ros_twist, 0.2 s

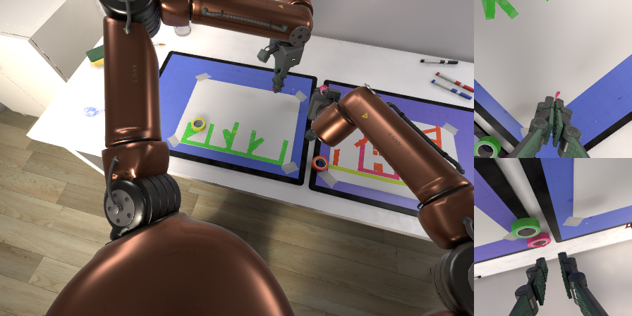R 734 348 833, 61 59 -53, -70 72 0, 21. L 640 463 813, 1 0 -100, 19 98 0, 1. Camera 236 53 1413, 22 37 -90, 86 -51 0

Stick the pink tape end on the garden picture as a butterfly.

right_twist: {linear: {x: -0.001, y: 0.001, z: 0.000}, angular: {x: 0.00, y: 0.00, z: 0.00}}
right_gripper: {position: 0.021}
left_twist: {linear: {x: -0.128, y: -0.009, z: -0.084}, angular: {x: 0.00, y: 0.00, z: 0.00}}
left_gripper: {position: 0.000}
